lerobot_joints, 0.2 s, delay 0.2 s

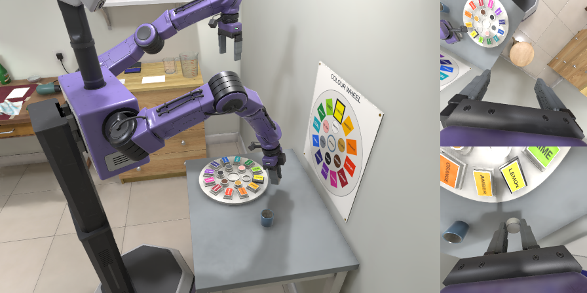R joints 122 25 14 91 106 46 -94, 555 -338 73, 11 -19 -97, 87 49 0, 29. L joints 123 -12 61 19 9 -142 86, 587 22 468, 0 0 -100, 0 100 0, 94. Torso joints 838. Base. Camera -88 -954 864, 43 69 -59, 84 -55 -3
{"right_j1.pos": 122.0, "right_j2.pos": 24.9, "right_j3.pos": 14.4, "right_j4.pos": 90.7, "right_j5.pos": 105.5, "right_j6.pos": 45.7, "right_j7.pos": -94.4, "right_grip.pos": 31, "left_j1.pos": 123.0, "left_j2.pos": -12.1, "left_j3.pos": 61.4, "left_j4.pos": 19.2, "left_j5.pos": 8.8, "left_j6.pos": -141.7, "left_j7.pos": 85.8, "left_grip.pos": 100, "t1.pos": 838.2, "forward.pos": 0.0, "left.pos": 0.0, "turn_left.pos": 0.0}

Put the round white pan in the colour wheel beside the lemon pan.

{"right_j1.pos": 124.9, "right_j2.pos": 12.8, "right_j3.pos": 16.8, "right_j4.pos": 101.6, "right_j5.pos": 106.5, "right_j6.pos": 43.5, "right_j7.pos": -69.3, "right_grip.pos": 28, "left_j1.pos": 123.1, "left_j2.pos": -11.7, "left_j3.pos": 61.3, "left_j4.pos": 20.0, "left_j5.pos": 8.4, "left_j6.pos": -140.9, "left_j7.pos": 85.5, "left_grip.pos": 100, "t1.pos": 839.3, "forward.pos": 0.0, "left.pos": 0.0, "turn_left.pos": 0.0}
